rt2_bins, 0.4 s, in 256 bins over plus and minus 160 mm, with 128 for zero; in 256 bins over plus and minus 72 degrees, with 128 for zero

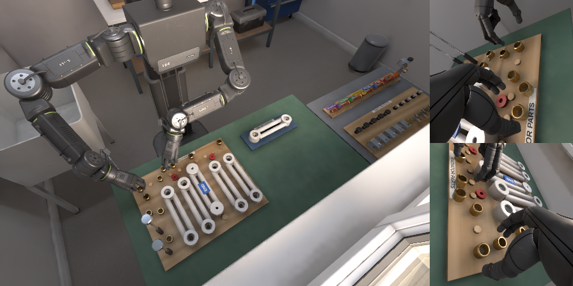R 433 -395 854, 0 0 -100, 66 75 0, 54, tips 13 6 105, 20 73 106, 5 72 105, -8 34 56, -18 33 50. L 407 -225 851, 0 0 -100, -63 78 0, 53, tips 13 -6 105, 20 -72 106, 5 -72 105, -8 -34 55, -18 -32 50. Base. Camera 854 -307 1642, -45 31 -84, 54 84 2

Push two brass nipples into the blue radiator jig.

0 131 133 98 128 128 128 113 128 131 128 128 125 128 128 123 128 128 128 128 128 128 128 129 132 99 128 128 128 116 128 125 128 128 131 128 128 133 128 128 128 128 128 128 128 128 128 128
